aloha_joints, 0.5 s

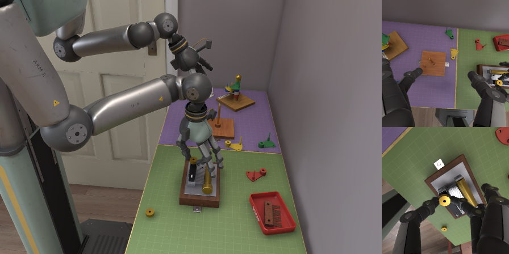R joints 13 1 -52 88 65 -102 15, 423 -13 84, 0 0 -100, 88 -47 0, 19, tips 0 -20 145, 23 77 145, 0 16 146, -23 77 146. L joints -22 3 -14 134 39 -74 63, 436 219 210, 57 0 -82, 1 -100 1, 93, tips 0 56 145, 23 -102 129, 0 -55 146, -23 -102 129. Torso joints 924. Base. Camera 465 -706 666, -7 83 -56, 99 10 3
[-0.377, 0.046, -0.239, 2.332, 0.684, -1.299, 1.091, 0.74, 0.000, 0.056, 0.145, 0.023, -0.102, 0.129, 0.000, -0.055, 0.146, -0.023, -0.102, 0.129, 0.231, 0.013, -0.905, 1.531, 1.129, -1.780, 0.262, 0.15, 0.000, -0.020, 0.145, 0.023, 0.077, 0.145, 0.000, 0.016, 0.146, -0.023, 0.077, 0.146, 0.924, 0.000, 0.000, 0.000]

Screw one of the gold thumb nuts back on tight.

[-0.375, 0.051, -0.242, 2.333, 0.689, -1.301, 1.093, 0.74, 0.000, 0.057, 0.145, 0.023, -0.102, 0.130, 0.000, -0.055, 0.146, -0.023, -0.102, 0.130, 0.248, 0.016, -0.930, 1.517, 1.181, -1.795, 1.291, 0.02, 0.000, -0.010, 0.141, 0.023, 0.077, 0.145, 0.000, 0.004, 0.142, -0.023, 0.077, 0.146, 0.924, 0.000, 0.000, 0.000]
